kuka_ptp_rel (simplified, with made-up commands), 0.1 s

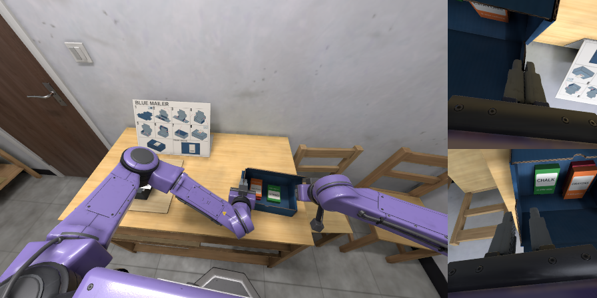R joints 90 72 77 137 -101 -86 92, 442 -226 187, 45 -1 -89, -7 100 -5, 24. L joints 79 13 61 110 -138 -110 154, 487 -15 127, 90 -3 -42, 2 100 -1, 6. Torso joints 798. Base. Head 9 48. Camera 127 12 733, 66 10 -74, 16 -99 0

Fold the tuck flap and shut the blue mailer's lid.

R: PTP_REL {A1 2.70, A2 -2.13, A3 0.98, A4 -1.15, A5 7.25, A6 -3.59, A7 -4.95}
L: PTP_REL {A1 -0.02, A2 -0.01, A3 0.02, A4 0.03, A5 0.02, A6 -0.08, A7 0.03}
L: GRIP(4.9)
